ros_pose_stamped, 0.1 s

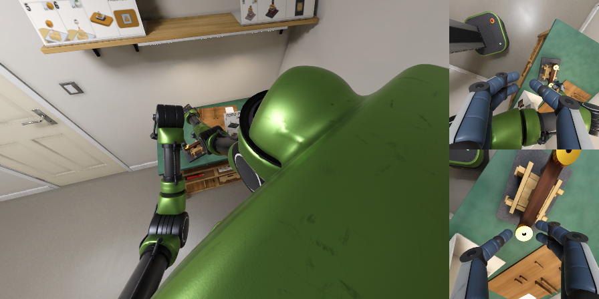R 581 -467 963, 7 2 -100, 98 19 7, 38, tips 0 -28 145, 12 27 147, -12 27 147. L 467 -248 1258, -1 0 -100, 94 -33 -1, 16, tips 0 17 146, 12 -16 146, -12 -16 147. Base. Head -54 57. Camera 77 -60 1814, 32 -43 -84, -81 -59 0
right_pose: {position: {x: 0.5811, y: -0.4670, z: 0.9633}, orientation: {x: 0.635, y: 0.771, z: 0.029, w: 0.022}}
right_gripper: {position: 0.0375}
right_thumb: {thumb_x: 0.0000, thumb_y: -0.0279, thumb_z: 0.1453}
right_index: {index_x: 0.0115, index_y: 0.0267, index_z: 0.1466}
right_middle: {middle_x: -0.0115, middle_y: 0.0268, middle_z: 0.1466}
left_pose: {position: {x: 0.4666, y: -0.2483, z: 1.2583}, orientation: {x: -0.816, y: -0.579, z: 0.003, w: 0.003}}
left_gripper: {position: 0.0164}
left_thumb: {thumb_x: 0.0000, thumb_y: 0.0175, thumb_z: 0.1459}
left_index: {index_x: 0.0115, index_y: -0.0160, index_z: 0.1464}
left_middle: {middle_x: -0.0115, middle_y: -0.0162, middle_z: 0.1466}
base: {forward: 0.0000, left: 0.0000, turn_left: 0.000}
head: {pan: -0.936, tilt: 1.003}

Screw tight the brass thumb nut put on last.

right_pose: {position: {x: 0.5805, y: -0.4671, z: 0.9636}, orientation: {x: 0.430, y: 0.902, z: 0.032, w: 0.013}}
right_gripper: {position: 0.0373}
right_thumb: {thumb_x: 0.0000, thumb_y: -0.0275, thumb_z: 0.1453}
right_index: {index_x: 0.0115, index_y: 0.0268, index_z: 0.1465}
right_middle: {middle_x: -0.0115, middle_y: 0.0267, middle_z: 0.1466}
left_pose: {position: {x: 0.4665, y: -0.2482, z: 1.2584}, orientation: {x: -0.816, y: -0.579, z: 0.003, w: 0.002}}
left_gripper: {position: 0.0171}
left_thumb: {thumb_x: 0.0000, thumb_y: 0.0167, thumb_z: 0.1459}
left_index: {index_x: 0.0115, index_y: -0.0163, index_z: 0.1465}
left_middle: {middle_x: -0.0115, middle_y: -0.0165, middle_z: 0.1466}
base: {forward: 0.0001, left: -0.0001, turn_left: 0.000}
